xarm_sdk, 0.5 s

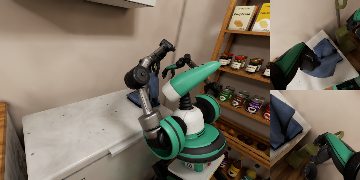R 482 -289 1042, 6 1 -100, 97 25 6, 46, tips 14 16 124, 21 77 126, 4 78 126, -12 78 122, -27 80 109. L 454 -76 1119, -16 1 -99, -99 0 16, 4, tips 19 -28 125, 21 -49 125, 5 -46 126, -13 -47 122, -27 -49 109. Base. Camera -138 620 1420, 67 -60 -44, -64 -77 8
right.set_servo_cartesian([482.5, -289.4, 1041.5, 176.4, 0.6, 104.7])
right.set_gripper_position(405)
right.move_thumb(14.4, 16.4, 124.4)
right.move_index(21.1, 76.7, 125.7)
right.move_middle(4.1, 77.5, 125.5)
right.move_ring(-12.1, 77.6, 122.0)
right.move_little(-27.4, 79.9, 109.2)
left.set_servo_cartesian([454.5, -76.5, 1119.0, 170.8, 0.6, -90.4])
left.set_gripper_position(38)
left.move_thumb(18.9, -28.2, 124.8)
left.move_index(20.9, -48.6, 125.0)
left.move_middle(4.8, -46.3, 125.6)
left.move_ring(-12.9, -47.2, 122.1)
left.move_little(-27.1, -49.1, 109.5)
base.move(0.0, 0.0, 0.0)

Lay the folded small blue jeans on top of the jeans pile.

right.set_servo_cartesian([482.3, -289.2, 1041.6, 176.4, 0.6, 104.7])
right.set_gripper_position(408)
right.move_thumb(14.6, 16.2, 124.5)
right.move_index(21.1, 76.9, 125.8)
right.move_middle(4.2, 77.2, 125.8)
right.move_ring(-12.2, 77.4, 122.0)
right.move_little(-27.3, 79.5, 109.2)
left.set_servo_cartesian([456.8, -77.6, 1120.4, 170.7, 0.0, -95.7])
left.set_gripper_position(0)
left.move_thumb(17.5, -51.8, 117.0)
left.move_index(19.5, -36.1, 119.8)
left.move_middle(4.9, -40.6, 122.3)
left.move_ring(-12.8, -47.7, 121.3)
left.move_little(-27.0, -49.0, 109.5)
